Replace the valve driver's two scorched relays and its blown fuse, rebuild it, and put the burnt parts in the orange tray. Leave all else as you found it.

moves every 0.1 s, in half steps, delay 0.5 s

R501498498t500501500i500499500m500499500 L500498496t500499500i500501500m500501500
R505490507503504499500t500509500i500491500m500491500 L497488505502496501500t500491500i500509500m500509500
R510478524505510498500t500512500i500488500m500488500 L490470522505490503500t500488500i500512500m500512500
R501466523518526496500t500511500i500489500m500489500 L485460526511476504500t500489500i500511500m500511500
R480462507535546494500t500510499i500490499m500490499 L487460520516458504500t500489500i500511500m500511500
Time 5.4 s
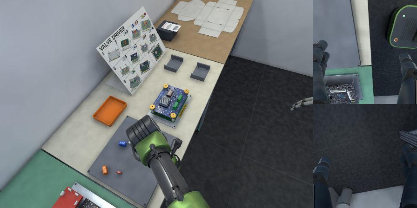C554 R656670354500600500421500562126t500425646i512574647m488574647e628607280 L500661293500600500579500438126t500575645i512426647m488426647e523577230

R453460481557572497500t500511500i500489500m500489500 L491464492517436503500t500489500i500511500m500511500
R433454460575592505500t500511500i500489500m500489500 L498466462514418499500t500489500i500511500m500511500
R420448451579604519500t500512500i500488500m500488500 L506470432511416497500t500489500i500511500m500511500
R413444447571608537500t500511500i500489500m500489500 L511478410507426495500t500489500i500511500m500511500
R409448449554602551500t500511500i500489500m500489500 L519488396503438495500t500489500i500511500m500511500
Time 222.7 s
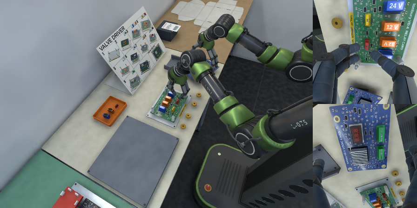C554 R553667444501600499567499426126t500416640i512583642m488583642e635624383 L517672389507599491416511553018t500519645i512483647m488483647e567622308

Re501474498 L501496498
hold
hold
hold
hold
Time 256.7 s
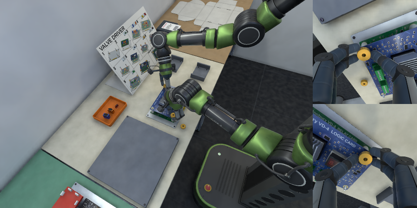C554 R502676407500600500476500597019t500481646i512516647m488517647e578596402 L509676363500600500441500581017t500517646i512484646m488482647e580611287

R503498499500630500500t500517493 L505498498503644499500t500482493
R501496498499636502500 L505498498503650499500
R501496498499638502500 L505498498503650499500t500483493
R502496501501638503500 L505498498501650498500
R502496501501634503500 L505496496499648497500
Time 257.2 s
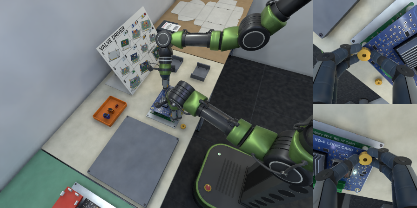C554 R502677407501600500514500599014t500483645i512513646m488515647e583599401 L510677363500600498479502598015t500517645i512486646m488484646e578611289

R500496500501630503500 L505496496499644497500
R500496500500604504500 L505496496500616496500
R498496499502566505500 L504496497499572497500
L504496497499534497500
hold
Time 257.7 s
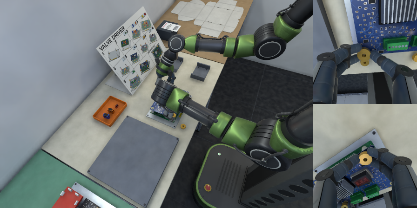C554 R502677408502600500587498549014t500483645i512512646m488515646e598606396 L510677363498600500571502571014t500517645i512486646m488484646e568611297

L502498497498504499500
Rt500515494i500488496m500485494
R501496498
Rt500514495i500489496m500486495 Lt500485494
R501496498500498500500t500507498i500495498m500493498 L501496498500498500500t500493497i500505498m500506498
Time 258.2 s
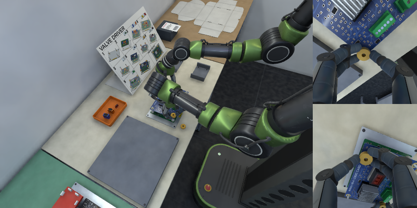C554 R502677408500600499600500496014t500484644i512513646m488516646e604608392 L510676363499600501598501518014t500516645i512485646m488484646e560609304

R501494498500494500500t500500499i500500499m500501500 L502494497500492500500t500501500i500499500m500499500
R501490498500468500500t500498500i500502500m500502500 L501490498500464500500t500502500i500498500m500498500
R503486499501432498500t500497500i500503500m500502500 L501486498500424500500t500503500i500497500m500497500
R504484497500398500500t500497500i500503500m500503500 L501486498500388500500t500503500i500497500m500497500
R502488497500376500500 L502490501500366500500
R502494497499368502500t500498500 L502494501500356500500i500498500
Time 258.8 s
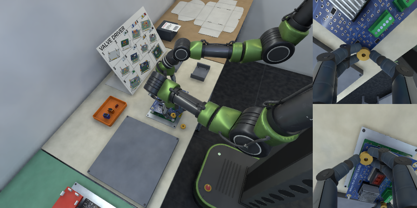C554 R502676408500600500600500496014t500484645i512514646m488516647e604608392 L510676363500600500599500517014t500516645i512485646m488484646e559608305

R499496497499364502500t500499500 L502496501502352501500i500498500
R501498498497362501500i500503500 L502498501502350501500t500501500
R501496498497362501500 L500498500503350502500
R501500498497366501500t500499501 L500502500503354502500t500501500i500499500
R501508498498374499500 L500508500503362504500
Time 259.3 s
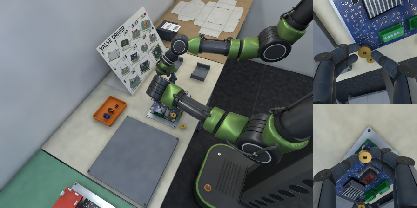C554 R502675408501600500592499540022t500480645i512518647m488520647e601607394 L510675362499600499578501562022t500520645i512481646m488480647e565610299

R504512497498392499500 L499510502503384504500
R504508497498428499500 L500508504504424505500
hold
hold
hold
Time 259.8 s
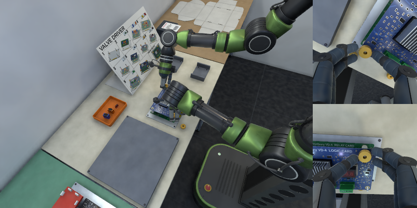C554 R502675408500600501523499597025t500479645i512521647m488521647e587601400 L510675362501600498489502599025t500522645i512480646m488479647e577611290

hold
hold
R501498498501502498500t500506500i500495500m500494500 Lt500494500i500505500m500505500
R501498498501504498500 L500498500497502501500t500491500
R501498498500506500500t500506500i500495500m500494500 L501498498497504501500t500496500m500505500
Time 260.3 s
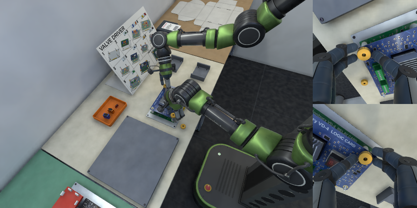C554 R502676407500600500475500597026t500478646i512521647m488521647e578596402 L510676363501600500441500581025t500522645i512479646m488479647e580611287

R502498501500512500500t500500499i500495500m500494500 L501498498499512502500t500501500i500505500m500506500
R502500501500538500500t500500499i500495500m500498499 L502500497500542500500t500497499i500503499m500503499
R500500500500570500500t500506498i500497499m500495498 L503500499500578500500t500489496i500507497m500507497
R501500498500600500500t500514495i500494497m500491496 L503498499500610500500t500482493i500510496m500510496
R501498498500620500500t500520492i500491495m500486494 L503498499500632500500t500481492i500510496m500511496
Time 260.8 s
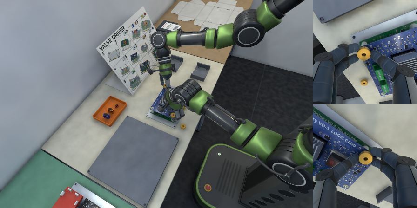C554 R502676407501600500476500597019t500481646i512518647m488517647e578596402 L509676363500600500441500581018t500518646i512482647m488483647e580611287

R503498499499630502500t500519492i500490496m500485494 L503498499503644499500m500511496
R502498501499636502500 L503498499503650499500
R502496501501636503500i500491497 L504496497502650497500
R502496501501638503500 L504496497501650498500
R502496501501634503500 L502496497501648498500
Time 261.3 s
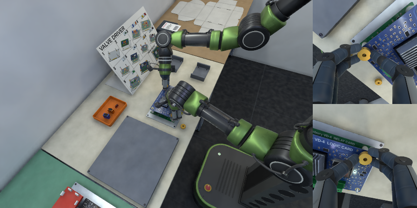C554 R502676407501600500514499599015t500483645i512514646m488516647e583599401 L510676363500600498479502598014t500517645i512486646m488486646e578611288

R500496500501630503500 L502496497499644497500
R500496500502604505500 L502496497499616497500
R498496499502566505500 L502496497499572497500
L502496497499534497500
hold
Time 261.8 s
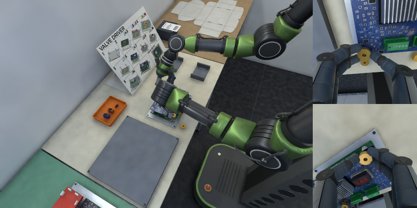C554 R502677408502600500587498549014t500483645i512513646m488515646e598606396 L510677363498600500571501571013t500517645i512486645m488486646e568611297

hold
R501496498
Rt500515494i500490496 Lt500484493
R501496498500498500500t500507497i500495498m500493497 L501496498500498500500t500492497i500504499m500505498
R501494498500494500500t500499500i500500501m500500501 L501494498500494500500t500501500i500499500m500499500
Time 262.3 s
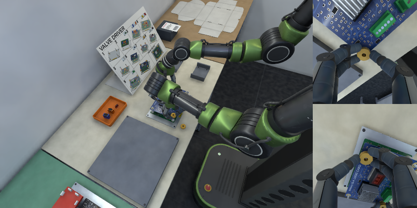C554 R502676408500600499600500496013t500484645i512514646m488515647e604608392 L510676363499600501598500518013t500516645i512486646m488486646e560609304

R503490499501468498500t500498500i500502500m500502500 L501490498499466502500t500502500i500498500m500498500
R503486499501432498500t500497500i500503500m500502500 L501486498499426502500t500503500i500497500m500497500
R504486497500398500500t500497500i500503499m500503499 L501486498500388500500t500503500i500496500m500497500
R502488497499376502500t500497500i500503500m500503500 L502490501500364500500m500497500
R502494497499366502500m500503500 L502494501503354499500i500499500
R499496497499364502500i500502500 L502496501502352501500
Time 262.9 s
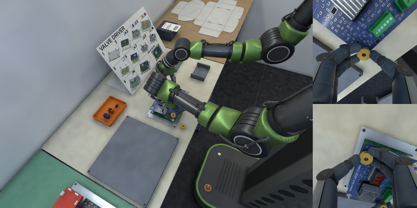C554 R502676408500600499600500496015t500484645i512515646m488517647e604608392 L510676363500600501598500518015t500517645i512485646m488485647e559608304

R499496497497362501500i500502500 L500498500502352501500t500501500i500499500m500498500
R501496498497362501500t500499500i500502500 L500498500502352501500
R501500498497366501500 L500502500503356502500
R503508499498374499500 L502508501503362504500t500501500i500499500
R504512497498394499500 L501512503503384504500
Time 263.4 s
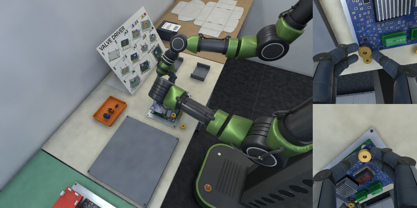C554 R502675407501600500583499556024t500479645i512519646m488520647e599607395 L510675363499600499564501577023t500521645i512480646m488481647e567611297

R504508497498428499500 L500508504504422505500
hold
hold
hold
hold
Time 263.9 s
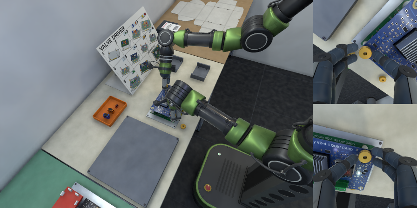C554 R502675408500600501506499600026t500478645i512521647m488521647e584600401 L510675362501600498471502596025t500522645i512480646m488479647e578611289

hold
R501500498500502500500t500506500i500495500m500494499 L503500499500502500500t500494500i500506500m500505500
R501500498500504500500t500510500 L504500497500504500500t500490500i500509500
R503498499500506500500t500504500i500495500 L504500497500506500500t500495500i500504500m500505500
R502498501500512500500t500499500i500495500m500495500 L504498497500512500500t500501500i500501500m500505500
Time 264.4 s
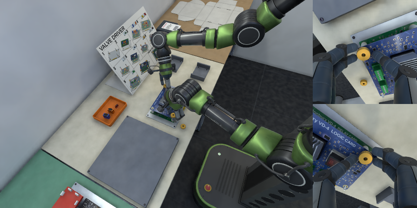C554 R502676407500600500475500597026t500478645i512521647m488521647e578596402 L509676363500600500440500580026t500522645i512479646m488479647e580611287

R502498501500538500500t500504498i500498499m500498499 L504500497498542499500t500496498i500502499m500503499
R502500501500570500500t500511496i500494498m500493498 L503500499498578499500t500488495i500507497m500507497
R503500499500600500500t500518493i500491496m500490496 L503500499498610499500t500485495i500509497m500507497
R502498501500620500500t500519492i500490496m500487495 L504498500501632498500t500487496i500507498m500506498
R502498501500630500500 L504498500503644499500t500486495i500507498m500507498
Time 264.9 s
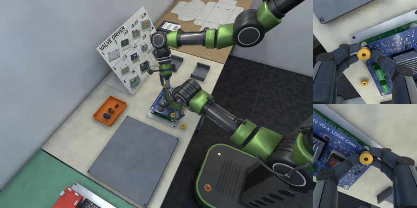C554 R502676407500600500477500597018t500482646i512517647m488518647e578596402 L509676363500600500442500581018t500518646i512484647m488482647e580611287

R502498501499636502500 L505498498503650499500t500484494i500507498m500508497
R502496501501638503500t500517493 L505498498503652499500t500483493i500509497m500510496
R502496501501638503500 L505498498501652498500t500482492i500510496m500511496
R502496501501636503500 L504498497499648497500
R502498501501630503500 L505498496499644497500
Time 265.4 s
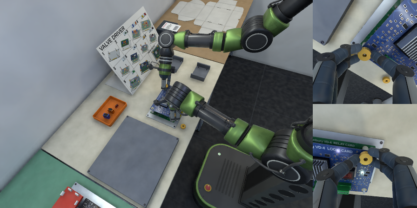C554 R502677407501600500531499595014t500484645i512514646m488516646e586601400 L510676363500600498497502600015t500518645i512486646m488484646e577611290

R502496501502604505500 L505496496499614497500t500483493
R500496500502566505500 L504496497499572497500
Lt500486495i500509497m500509497
Lt500488495i500508497m500508497
Lt500489496i500507497
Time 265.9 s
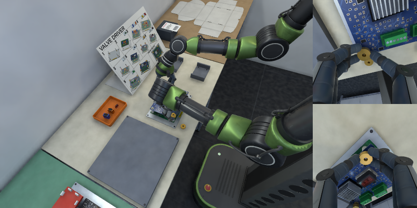C554 R502677408502600499595498532014t500484645i512514646m488516646e600607395 L510677363498600500584502555014t500517645i512486646m488485646e565610299

L502498497498502499500i500508497
hold
Lt500488496i500509497
Rt500515494 Lt500487495i500510497m500510496
R503496499500498500500t500507498i500495499m500494498 L502496497500498500500t500494498i500505499m500505499
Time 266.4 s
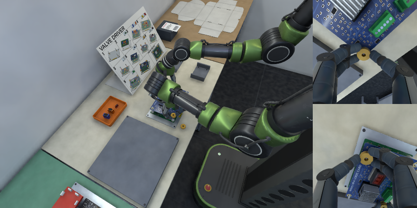C554 R501677408500600499600500496014t500485645i512515646m488516646e604608392 L510676363499600500599501517015t500516645i512485646m488484647e559609304

R503494499500494500500t500499500i500501500m500500501 L502496497500492500500t500501500i500499500m500499500
R503490499501468498500t500498500i500502500m500502500 L501492498500464500500t500502500i500498500m500498500
R504486497501432498500t500497500i500503500m500502500 L501486498500424500500t500503500i500497500m500497500
R504486497500398500500t500497499i500503499m500503499 L500484500500388500500t500503500i500497500m500497500
R502488497499376502500i500503500 L502488501502366501500
R502494497499366502500 L502494501502356501500i500498500m500498500
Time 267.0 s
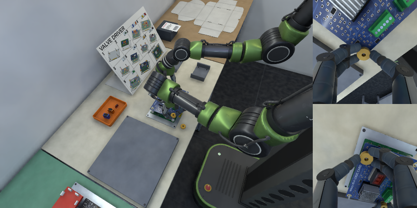C554 R501677408500600500600500496014t500485645i512515646m488517646e604608392 L510676363500600500599500516015t500516645i512485646m488484646e559608305

R499496497499364502500 L502498501502352501500t500501500i500498500
R499496497497362501500t500499500i500501500 L502498501502350501500
R499496497497362501500t500499501i500502500 L500498500502350501500t500501500
R501500498497366501500t500498501 L500502500503356502500i500499500
R503508499498374499500 L500508500503362504500
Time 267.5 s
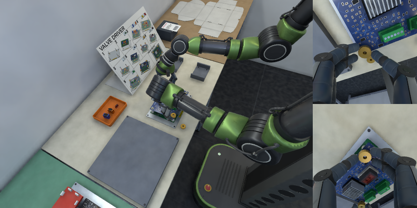C554 R502675408501600500592499540022t500480645i512518646m488520646e601607394 L510675363499600499578501562023t500521645i512481646m488480647e565610299

R504510497498394499500 L501510503504384505500
R504508497498430499500 L500508504504422505500
R504504497498462499500
R503500499
hold
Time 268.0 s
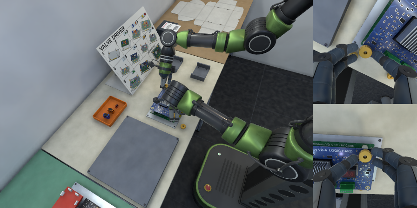C554 R502675407500600501523499597025t500479645i512521646m488521646e587601400 L510675362501600498489503599026t500522645i512479647m488479647e577611290

hold
hold
R501498498500504500500t500506500i500495500m500494500 L501498498500502500500t500495500i500505500m500506500
Rt500501500i500500501m500499500 L501498498500504500500
R500498500500506500500t500506498i500496499m500496499 L501498498500506500500t500495500i500505500
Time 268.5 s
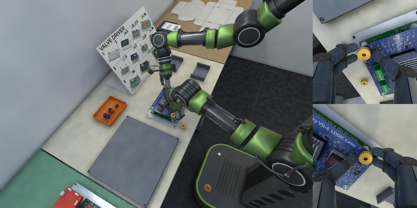C554 R502676407500600500475500597026t500478645i512521646m488521646e578596402 L510676363501600500441500581026t500522645i512479647m488479647e580611287

R502498501500512500500t500505500i500496500m500496500 L503498499499512502500t500498500i500505500m500506500
R502498501500540500500t500504500 L503498499500542500500t500501500i500505500m500501500
R502498501502570501500t500498501m500501501 L503498499500578500500t500496499i500503499m500503499
R502498501502600501500i500496500m500502500 L503498499500610500500t500489496i500506497m500507497
R502500501500620500500i500496501 L503498502500632500500t500482493i500509496m500511495
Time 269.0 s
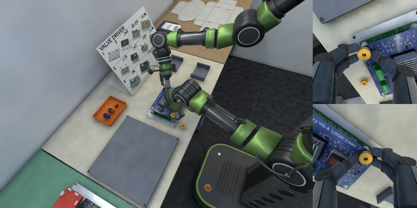C554 R502676407500600500476500597021t500480645i512519646m488518646e578596402 L509676363500600500441500581019t500519646i512482647m488483647e580611287

R501498498499630502500t500506498i500498499m500495499 L503498502502644501500t500481492i500509496m500512495
R501498498499634502500t500513495i500494497m500490497 L504496500503650499500i500509496
R502496497499636502500t500520492i500490495m500486495 L504496497504650497500m500512495
R501496498499636502500i500489495 L504496497502650497500i500510496
R503496499501634503500m500488496 L504496497501648498500
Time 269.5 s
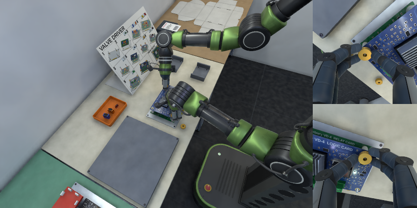C554 R502676408501600501514499599020t500480646i512515646m488518647e583599401 L510676363500600499479501598015t500518646i512486646m488486647e579611288

R503496499501630503500t500516494 L504496497499644497500
R501496498502604505500 L504496497499614497500
R499496497502566505500 L504496497499572497500
hold
hold
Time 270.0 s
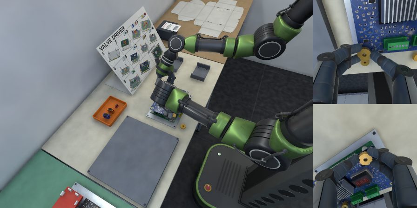C554 R502677408502600500587498549014t500483645i512513645m488515646e598606396 L510677363499600500571501570013t500517645i512487646m488486646e568611297

Lt500489496i500506498m500509497
Lt500488495i500507497m500510496
Rt500514494m500488495 Lt500487495i500509497m500511496
R501494498501496498500t500507498i500495499m500494498 L501496498500498500500t500494498i500504499m500506498
R501494498501494498500t500499500i500500501m500500501 L501494498500494500500t500501500i500501500m500501500
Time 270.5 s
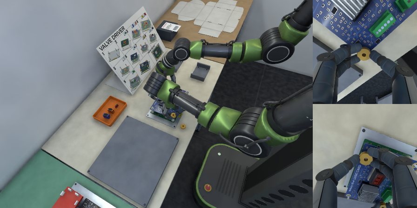C554 R502677408500600499600500496014t500483645i512513645m488515646e604608392 L510677363500600501598500517013t500516645i512486646m488486646e559608304

R501490498501468498500t500498500i500501500m500501500 L501490498500466500500t500502500i500499500m500499500
R502484497500432500500t500497500i500502500m500503500 L501484498500426500500t500503500i500497500m500497500
R502484497500396500500t500497500i500503499m500503499 L501484498500388500500t500503500i500496500m500496500
R501488498500376500500 L503488499500364500500
R501494498499366502500i500503500m500503500 L502494501500354500500m500498500
R501496498499364502500t500499500i500503500 L502498501502352501500i500498500m500498500
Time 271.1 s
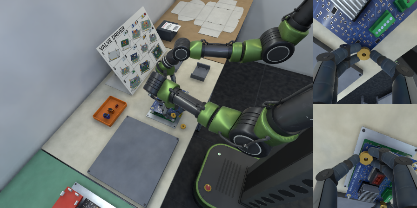C554 R502676408500600499600500497016t500482645i512515647m488517647e604608392 L510676363500600500598500518016t500518645i512485646m488484647e559608305

R501496498496362503500t500499500i500503500 L500498500502350501500t500501500
R501496498497362501500 L500498500502350501500
R501500498497366501500t500499500 L500502500503356502500t500501500i500499500
R501508498498374499500 L502508501503364504500i500499500
R502512497498394499500 L501512503504384505500
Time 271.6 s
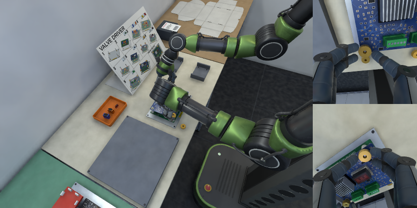C554 R502675408501600501578498563023t500479645i512518646m488520646e599606395 L510674363500600499557501582023t500521645i512481646m488481647e567611297

R504508497498428499500 L500508504504422505500
hold
hold
L503500499499496502500
hold
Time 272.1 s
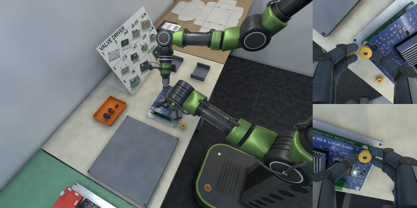C554 R502675408500600501499499600026t500478645i512521646m488521647e584600401 L510675362502600498463502593025t500522645i512479646m488479647e578611289

hold
hold
R500500500500502500500t500506500i500495500m500495500 L500498500500502500500t500495500i500506500m500506500
R500500500500504500500t500510500i500491500 L500498500500504500500i500510500
Rt500504500m500495500 Lt500495500i500505500
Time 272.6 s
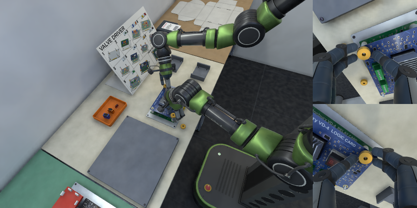C554 R502676407500600500475500597026t500478645i512521646m488521647e578596402 L510676363500600500441500581026t500522645i512479646m488479647e580611287

R503498499500510500500t500499500i500496500m500495500 L501500498500512500500m500501499
R502500501500538500500t500504499i500499500m500497499 L503500499500542500500t500494498i500504498m500506498
R500500500500572500500t500511496i500495498m500493497 L503500499500578500500t500488495i500509496m500511496
R500500500500602500500t500518493i500490496m500490496 L503500499500610500500t500483492i500513495m500514495
R500498500500620500500t500519492i500489495m500489495 L504498500500632500500
R500498500500630500500m500489496 L504498500501644498500t500483493
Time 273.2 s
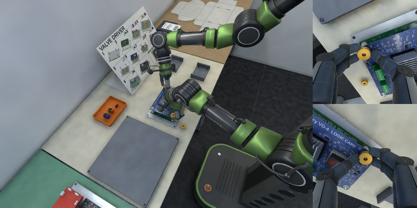C554 R502676407500600500476500597017t500482646i512515646m488518647e578596402 L509676363500600500442500581018t500519646i512484647m488483647e580611287

R500496500501636503500 L503498499503648499500
R500496500501638503500t500517493 L503498499502650497500
R502496501501638503500 L504496497501650498500
R502496501501634503500 L504496497501648498500
R502496501501630503500 L502496497501644498500
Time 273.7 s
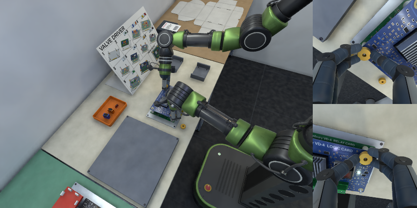C554 R502677407501600500522499597014t500483645i512513646m488515646e586601400 L510677363500600498488501599014t500517645i512486646m488486646e577611290

R500496500500604504500 L504496497499616497500
R500496500502566505500 L504496497499574497500
hold
hold
hold
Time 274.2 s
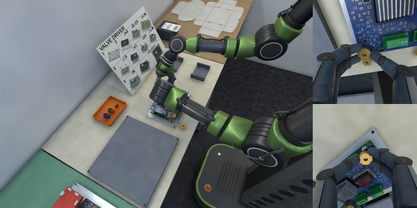C554 R502677408502600500591498541013t500484645i512513646m488515646e600607395 L510677363498600500578501563013t500517645i512486646m488486646e565610299

hold
hold
hold
L501496498
R503496499500500500500
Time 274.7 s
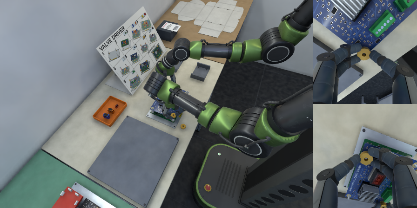C554 R501677408500600499600500496013t500485645i512514646m488516646e604608392 L510676363500600501599500517013t500516645i512485646m488486646e559608305

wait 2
R503494499500498500500t500511496i500491497m500491497 L501494498500496500500t500489496i500509497m500508497
R503492499500488500500t500503499i500497499m500497499 L501492498500486500500t500497499i500503499m500502499
R504486497500454500500t500499500i500501500m500501500 L501486498500450500500t500501500i500499500m500499500
R504482497500418500500t500498500i500502500m500502500 L501482498500410500500t500502500i500498500m500498500
R502482497500388500500t500497500i500504500m500504500 L501484498500376500500t500502500i500496500m500497500
R502488497500372500500i500504500m500504500 L501490498500360500500t500502500m500497500
R502496497499364502500t500498499m500503500 L503496499500352500500t500502499m500497500
R498498499499362502500 L502498501502350501500t500501500i500498500m500496500
